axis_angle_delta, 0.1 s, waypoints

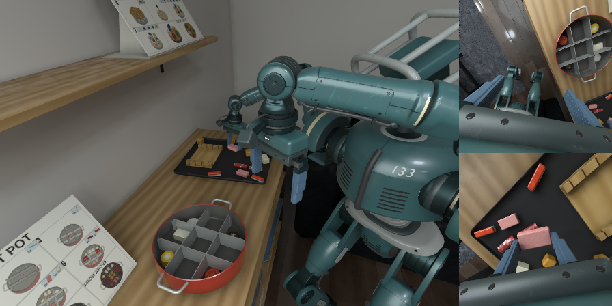R 136 -637 125, 8 2 -100, 23 -97 0, 55. L 413 -52 402, 0 0 -100, 0 -100 0, 110. Base. Camera 701 256 725, -44 -73 -52, -84 54 -6

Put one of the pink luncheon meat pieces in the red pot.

right position: 2.2 2.3 -0.2; rotation: 0.24 -0.24 -0.94 1.2; gripper: 5.3
base: 0.0 0.0 0.0
